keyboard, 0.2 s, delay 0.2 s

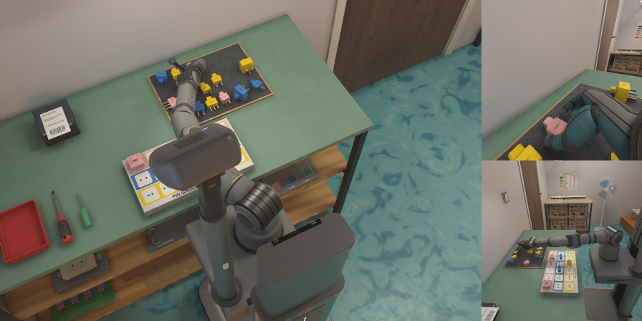R -220 1378 1247, -46 70 54, 76 0 65, 26, tips 12 12 104, 13 66 105, 5 36 62. Base. Camera 1415, -2 85 52, 100 3 0

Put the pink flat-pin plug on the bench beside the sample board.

> s1
